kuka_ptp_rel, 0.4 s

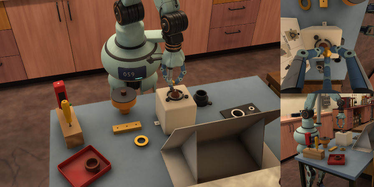R joints -23 12 117 -5 43 -134, 369 159 203, 0 0 -100, -94 34 0, 19, tips 0 -18 146, 15 8 147, -15 9 147. Torso joints 261. Base. Camera 1325 11 886, -79 2 -61, 4 100 -3

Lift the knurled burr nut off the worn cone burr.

PTP_REL {A1 0.66, A2 -0.62, A3 1.78, A4 0.06, A5 -1.25, A6 15.38}
GRIP(4.3)
